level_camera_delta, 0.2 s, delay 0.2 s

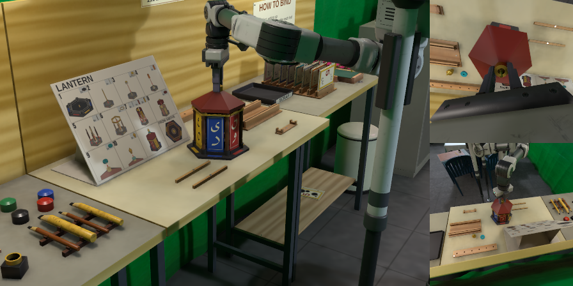R 9 472 1606, 1 100 0, -24 0 -97, 26. Base. Camera 677, 0 38 93, 100 0 0

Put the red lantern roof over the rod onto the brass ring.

R500500500500500500518 B500500500
